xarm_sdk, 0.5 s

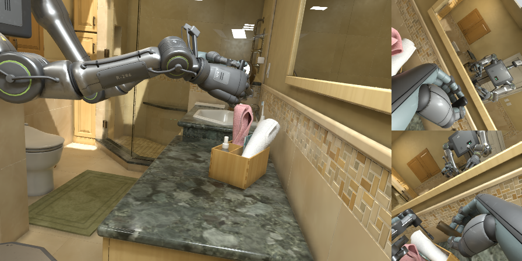R 844 87 384, 16 88 -44, 98 -18 -1, 12, tips 18 40 148, 29 70 149, 8 70 149, -12 51 66, -26 50 60. L 848 171 462, 75 -66 -5, -64 -74 21, 14, tips 18 -39 148, 28 -71 149, 7 -71 149, -12 -51 67, -26 -49 61. Camera 831 -727 453, -11 97 -23, 99 13 10
right.set_servo_cartesian([844.1, 87.3, 383.6, -179.0, -64.1, 78.5])
right.set_gripper_position(92)
right.move_thumb(18.5, 39.7, 148.1)
right.move_index(29.1, 69.8, 149.1)
right.move_middle(8.1, 70.0, 148.6)
right.move_ring(-12.1, 51.3, 66.5)
right.move_little(-26.3, 50.1, 60.4)
left.set_servo_cartesian([848.4, 170.8, 462.2, 103.5, -77.6, 35.6])
left.set_gripper_position(106)
left.move_thumb(17.9, -39.3, 147.5)
left.move_index(28.5, -71.5, 149.0)
left.move_middle(6.9, -71.2, 148.6)
left.move_ring(-12.5, -51.3, 66.6)
left.move_little(-26.0, -49.3, 60.7)

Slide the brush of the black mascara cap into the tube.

right.set_servo_cartesian([844.1, 87.4, 383.7, -179.0, -64.1, 78.6])
right.set_gripper_position(0)
right.move_thumb(21.0, 62.8, 140.1)
right.move_index(26.6, 57.9, 145.0)
right.move_middle(6.9, 60.1, 144.6)
right.move_ring(-12.5, 50.9, 65.8)
right.move_little(-25.6, 49.6, 60.8)
left.set_servo_cartesian([850.1, 153.1, 502.2, 62.4, -68.4, 75.7])
left.set_gripper_position(1)
left.move_thumb(20.0, -54.6, 142.4)
left.move_index(27.2, -63.8, 146.7)
left.move_middle(6.7, -64.5, 145.3)
left.move_ring(-12.8, -51.8, 66.3)
left.move_little(-25.0, -48.4, 61.1)
